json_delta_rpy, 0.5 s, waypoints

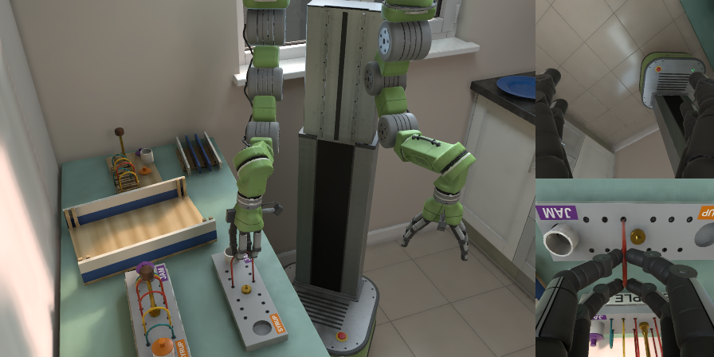R 581 -73 135, 11 -9 -99, 74 67 2, 0, tips 18 -8 147, 18 8 147, -18 8 146, -18 -8 146. L 371 379 127, 0 0 -100, 0 -100 0, 126, tips 18 74 147, 18 -74 147, -18 -74 147, -18 74 147. Base. Camera 1428 335 974, -78 -31 -55, -36 93 -1

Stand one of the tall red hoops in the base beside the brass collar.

{"right": {"position": {"x": -1.0, "y": 0.2, "z": -6.9}, "thumb": {"thumb_x": 0.0, "thumb_y": 6.7, "thumb_z": -3.0}, "index": {"index_x": 0.0, "index_y": -9.2, "index_z": -4.0}, "middle": {"middle_x": 0.0, "middle_y": -9.7, "middle_z": -4.7}, "ring": {"ring_x": 0.0, "ring_y": 9.7, "ring_z": -4.1}}, "left": {"position": {"x": -0.1, "y": 0.1, "z": 0.0}, "rotation": {"roll": 0.0, "pitch": -0.1, "yaw": 0.0}}, "base": {"forward": -0.2, "left": 0.0, "turn_left": 0.0}}
